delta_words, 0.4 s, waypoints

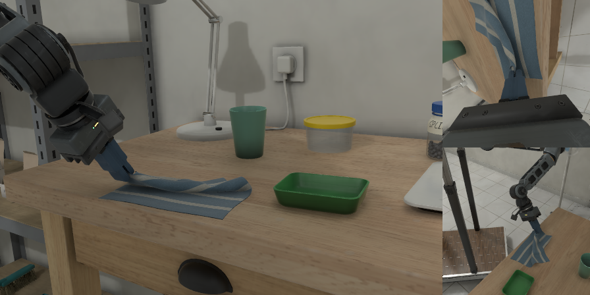R -168 205 710, 32 82 48, -45 57 -68, 2. Camera 1042, -1 24 97, 100 5 0

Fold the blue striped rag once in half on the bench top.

R left 14 near 16 ccw 5 close 2
